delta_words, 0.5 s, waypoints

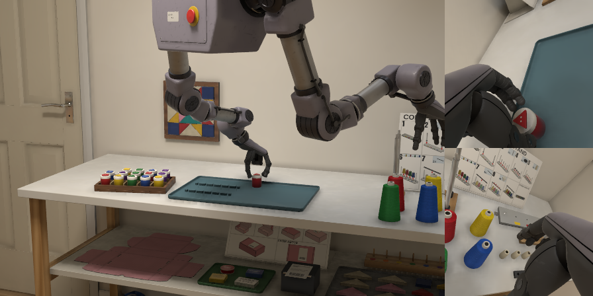R 588 347 1754, 0 100 0, 79 0 61, 96, tips 15 -12 123, 26 105 124, 5 106 125, -16 106 122, -40 102 103. L 128 557 2245, 0 100 0, -93 0 -36, 45, tips 15 -17 125, 23 -77 126, 5 -76 125, -11 -40 66, -27 -38 60. Base. Camera 610, 0 20 98, 100 0 0

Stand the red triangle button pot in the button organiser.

R right 0 L down 4 tipaway 0 close 12t500494500i499508500m500505500r500500500l500500500 B500500500
